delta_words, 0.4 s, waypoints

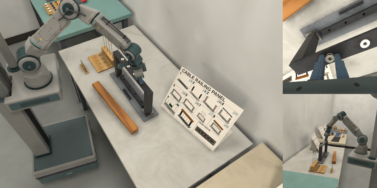R -3 983 908, 18 98 3, -19 0 98, 20. Base. Camera 1220, 0 77 63, 100 0 0

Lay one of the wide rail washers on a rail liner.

R down 4 away 2 tipaway 0 close 6 B500500500
